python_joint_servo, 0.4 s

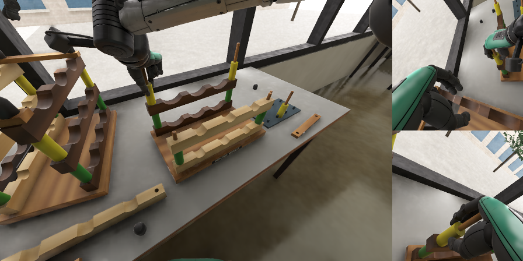R joints 139 0 -110 84 76 -65 86, 578 142 983, 21 2 -98, 97 10 21, 18, tips 14 29 124, 24 62 125, 6 63 125, -10 43 56, -22 42 51. L joints 127 69 -63 93 100 -100 4, 486 332 1163, 1 1 -100, -90 43 -1, 40, tips 15 -19 124, 23 -74 125, 6 -75 126, -10 -41 66, -22 -39 59. Torso joints 146. Base. Head 0 30. Camera 197 -1 1185, 71 0 -71, 0 -100 0
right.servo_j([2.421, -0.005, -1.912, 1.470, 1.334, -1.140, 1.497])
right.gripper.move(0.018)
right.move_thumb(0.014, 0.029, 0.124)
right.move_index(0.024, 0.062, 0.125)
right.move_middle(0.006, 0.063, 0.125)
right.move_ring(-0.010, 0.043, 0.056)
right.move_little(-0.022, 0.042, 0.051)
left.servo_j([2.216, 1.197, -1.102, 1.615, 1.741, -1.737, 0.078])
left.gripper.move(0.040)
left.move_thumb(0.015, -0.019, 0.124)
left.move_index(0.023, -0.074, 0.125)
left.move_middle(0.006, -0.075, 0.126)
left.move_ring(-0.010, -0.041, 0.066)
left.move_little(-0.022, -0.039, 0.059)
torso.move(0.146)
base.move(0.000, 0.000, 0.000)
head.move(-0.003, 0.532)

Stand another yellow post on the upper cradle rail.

right.servo_j([2.432, 0.007, -1.900, 1.496, 1.328, -1.153, 1.510])
right.move_thumb(0.015, 0.028, 0.124)
right.move_index(0.025, 0.064, 0.125)
right.move_middle(0.006, 0.064, 0.125)
right.move_ring(-0.010, 0.044, 0.055)
right.move_little(-0.021, 0.042, 0.051)
left.servo_j([2.224, 1.193, -1.098, 1.611, 1.742, -1.745, 0.080])
left.move_little(-0.021, -0.040, 0.059)
torso.move(0.145)
head.move(-0.004, 0.531)
